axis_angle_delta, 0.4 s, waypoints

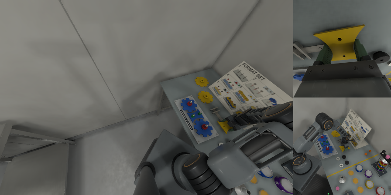R 496 -190 871, 0 1 -100, -61 -79 0, 63. Base. Camera -3 204 1600, 43 28 -86, 55 -84 0

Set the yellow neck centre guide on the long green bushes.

position: -0.1 0.5 3.9; gripper: 5.1
base: 0.0 0.0 0.0
